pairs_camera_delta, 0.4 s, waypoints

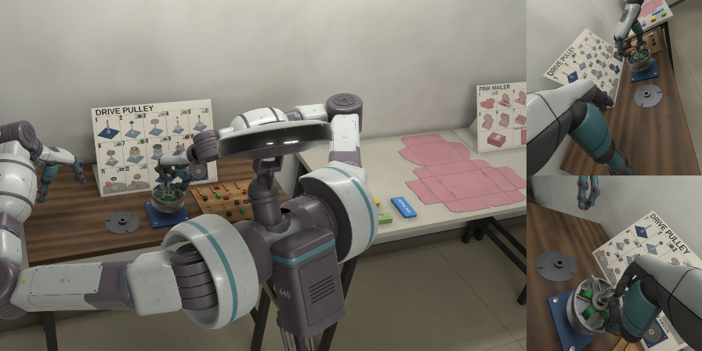R -299 30 1966, -12 72 68, -83 -45 34, 9, tips 24 37 133, 26 79 135, 9 54 92. L -614 37 1808, -14 80 58, -61 40 -69, 119, tips 22 14 152, 30 -129 154, 5 -130 155. Camera 1326, 13 -80 -59

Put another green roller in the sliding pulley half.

R: position x=+25 y=-15 z=-9 rotation rx=+0.0 ry=-4.5 rz=-3.1 grip=-1 thumb thumb_x=+0 thumb_y=+1 thumb_z=+0 index index_x=+0 index_y=+0 index_z=+0 middle middle_x=+0 middle_y=+0 middle_z=+0 | L: position x=+0 y=+0 z=+0 grip=-1 thumb thumb_x=+0 thumb_y=+0 thumb_z=+0 index index_x=+0 index_y=+0 index_z=+0 middle middle_x=+0 middle_y=+0 middle_z=+0
